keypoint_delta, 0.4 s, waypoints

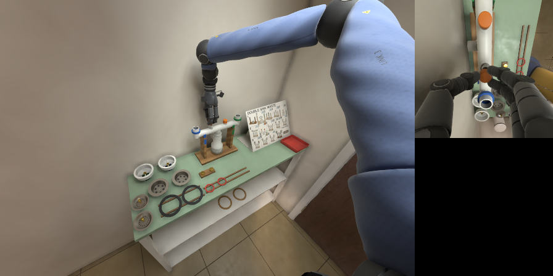R 14 425 709, 0 100 -3, 40 -3 -92, 13, tips 0 -18 175, 15 16 177, -15 19 177. Base. Head -8 38. Camera 716, 0 62 78, 100 0 0

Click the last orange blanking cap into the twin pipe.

R505507503508499486497499510t500526488i500478490m500476490 B500500500 E501500
